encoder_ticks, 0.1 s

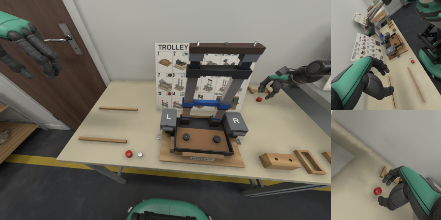R joints 104 61 -101 64 92 -44 5, 675 -459 813, 0 0 -100, 100 0 0, 38, tips 15 20 124, 24 73 125, 7 74 125, -10 40 66, -21 39 59. L joints 108 84 -63 102 130 -99 -49, 408 335 1061, 0 0 -100, -17 99 0, 38, tips 15 -20 125, 24 -73 125, 7 -74 126, -10 -40 66, -21 -39 60. Torso joints 157. Base. Head 5 35. Camera 191 8 1194, 66 7 -75, 9 -100 -2
3234,2740,898,2782,3092,1550,2103,38,15,20,124,24,73,125,7,74,125,-10,40,66,-21,39,59,3282,3006,1335,3208,3525,923,1492,38,15,-20,125,24,-73,125,7,-74,126,-10,-40,66,-21,-39,60,157,0,0,2048,2106,2441

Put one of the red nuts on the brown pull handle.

3206,2733,900,2771,3093,1577,2100,38,15,20,124,24,73,125,7,73,126,-10,40,65,-21,39,59,3282,3006,1335,3208,3526,923,1492,38,15,-20,125,24,-73,125,7,-74,126,-10,-40,65,-21,-39,60,157,0,0,2048,2106,2441
